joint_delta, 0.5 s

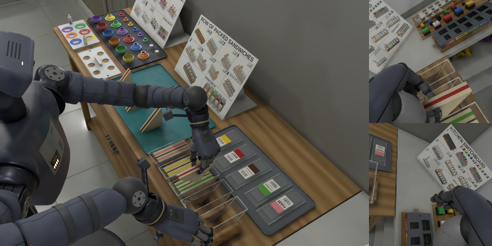R joints -15 131 24 121 96 -49 55, 492 -275 302, 0 0 -100, 100 0 0, 96, tips 15 -12 123, 21 106 124, 4 106 125, -13 107 122, -28 104 102. L joints 62 20 -43 92 74 -88 -1, 540 13 199, -17 -9 -98, -49 87 0, 7, tips 16 -31 124, 16 -61 125, 7 -45 62, -10 -42 56, -22 -42 51. Torso joints 700. Base. Camera 492 -704 1111, 1 71 -71, 100 -1 0

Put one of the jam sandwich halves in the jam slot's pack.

R500499500500501500499500 L494445482425486535489493t501490498i501510497m500500500r500500500l500500500 B500500500
